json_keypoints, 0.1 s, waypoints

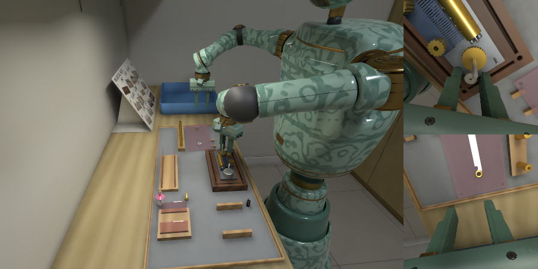R 398 -334 137, 0 0 -100, 100 0 0, 37. L 327 -78 51, -1 1 -100, 64 -77 -1, 25. Base. Camera 528 703 570, -11 -86 -49, -99 11 3
{"right": {"points": [397.6, -334.5, 257.4, 369.4, -334.1, 137.4, 426.2, -334.1, 137.5]}, "left": {"points": [327.6, -78.9, 171.2, 341.2, -95.3, 51.1, 312.6, -60.9, 51.4]}, "base": [0.0, 0.0, 0.000]}

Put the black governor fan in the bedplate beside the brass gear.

{"right": {"points": [397.2, -334.3, 257.3, 369.4, -334.1, 137.2, 426.3, -334.0, 137.5]}, "left": {"points": [327.2, -74.3, 217.8, 340.6, -90.6, 97.6, 312.1, -56.2, 98.1]}, "base": [-0.8, 0.3, 0.000]}
